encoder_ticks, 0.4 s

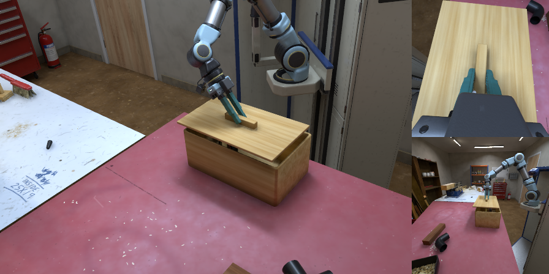R joints 86 27 42 108 26 55 -107, 562 -410 221, 45 44 -78, 70 -71 0, 20. Torso joints 740. Camera 1618 -561 896, -82 3 -57, 9 99 -8
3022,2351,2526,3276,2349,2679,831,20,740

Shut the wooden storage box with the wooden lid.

3035,2334,2536,3312,2362,2672,817,0,740
